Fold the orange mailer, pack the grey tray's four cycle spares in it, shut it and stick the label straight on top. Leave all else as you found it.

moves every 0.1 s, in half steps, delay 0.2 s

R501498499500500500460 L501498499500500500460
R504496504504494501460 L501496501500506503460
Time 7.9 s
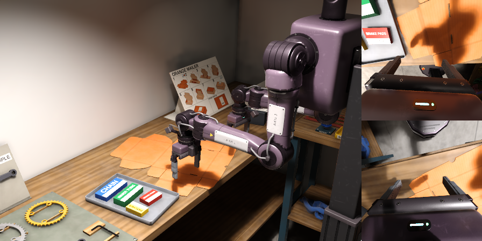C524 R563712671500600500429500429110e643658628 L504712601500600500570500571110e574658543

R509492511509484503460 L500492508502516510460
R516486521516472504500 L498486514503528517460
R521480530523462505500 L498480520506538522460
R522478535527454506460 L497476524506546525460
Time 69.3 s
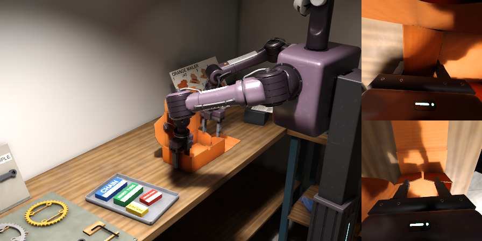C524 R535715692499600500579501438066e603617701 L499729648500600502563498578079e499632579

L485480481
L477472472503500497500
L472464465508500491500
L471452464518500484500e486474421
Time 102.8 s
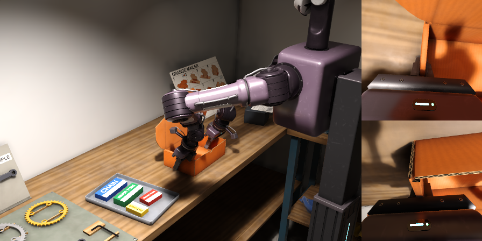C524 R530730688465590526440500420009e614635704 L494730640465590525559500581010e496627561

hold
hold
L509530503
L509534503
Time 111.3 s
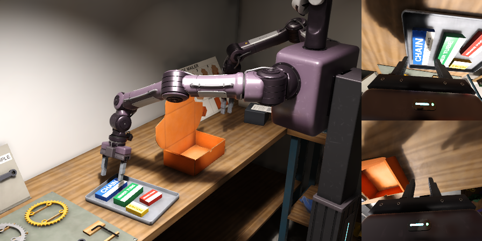C524 R553696711492599489577514563035e628597713 L433718596483594471587500450071e496617575

L506546497
L506538500
L504518498
L504502498
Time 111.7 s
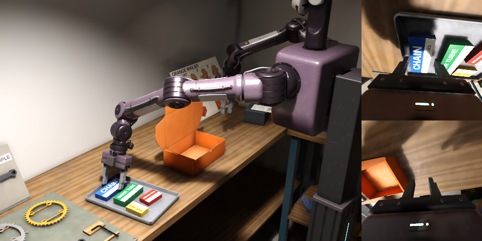C524 R553696711492599489577514563035e628597713 L433728596484594471587500450068e498624579

hold
hold
hold
hold
hold
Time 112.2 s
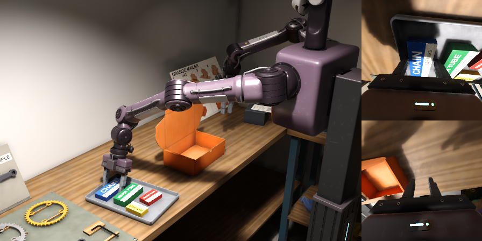C524 R553696711492599489577514563035e628597713 L433729596483594471587500450068e498625580

hold
L506496497499500501496
hold
L504496498500500500496
hold
L506496497500500500496
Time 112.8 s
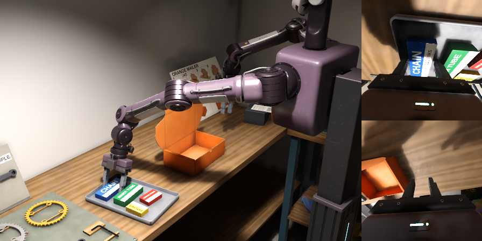C524 R553696711492599489577514563035e628597713 L433729596483594470587500450064e498625580

L506496497
L504496498500500500496
hold
hold
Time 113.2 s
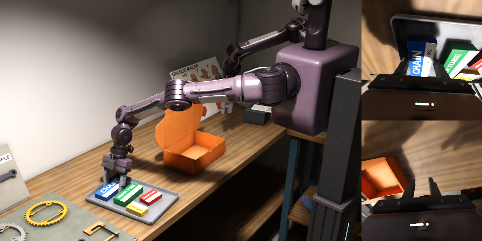C524 R553696711492599489577514563035e628597713 L433729596483594470587500450064e498625580

L506498497500498500496
hold
L506496497500500500496
hold
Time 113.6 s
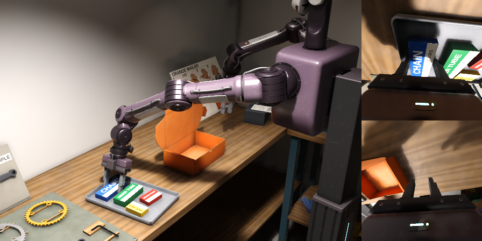C524 R553696711492599489577514563035e628597713 L433729596483594470587500451060e498625580

hold
L506496497500500500496
hold
hold
L504496498499500501505
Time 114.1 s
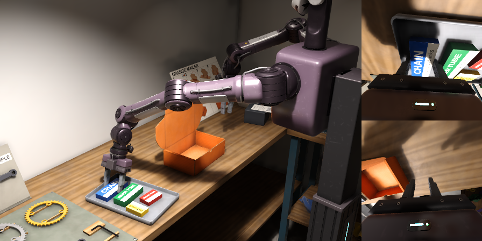C524 R553696711492599489577514563035e628597713 L433729596483594470587500450056e498625580

L504488498
L504472498
L511452502501502501500
L527438509500506500500
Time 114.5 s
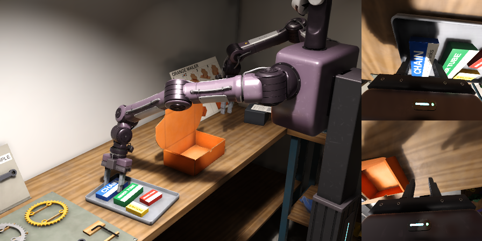C524 R553696711492599489577514563035e628597713 L433727596483594470587500450056e497623579

L553436520500512500500e489462454
L582446536500522500500
L595458542500530500500
R503498500 L596468544500538500500
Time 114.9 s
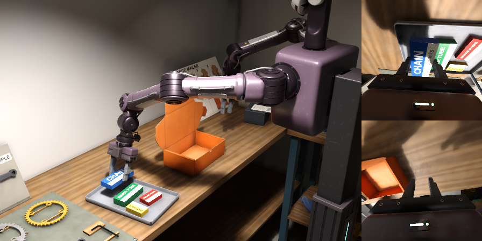C524 R553696710492599489577514563035e628597713 L443715600480594472581500442056e495613566

L583476537499546499500
L567484531499554499500
L559488528500558500500
L557490527501560499500
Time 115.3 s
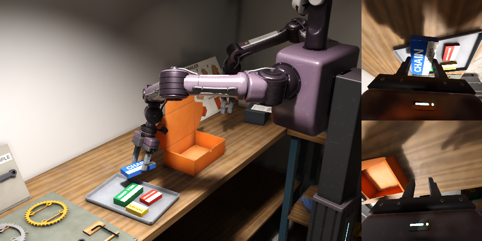C524 R553696711492599489577514563035e628597713 L461709609471594481556500417056e495608559

L560490526500560500500
L565490528500558500500e501486493
L565490533500558500500
L562490536500560500500
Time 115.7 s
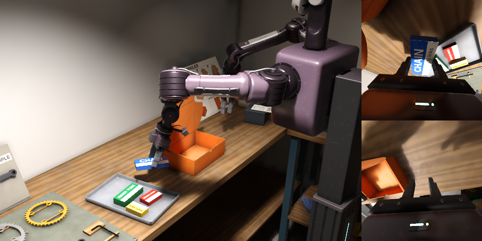C524 R553696710492599489577514563035e628597713 L474708615466594496513500401056e495606554

L561490538500558500500
L559492542500554500500
L562494553500544500500
L564494566500530500500
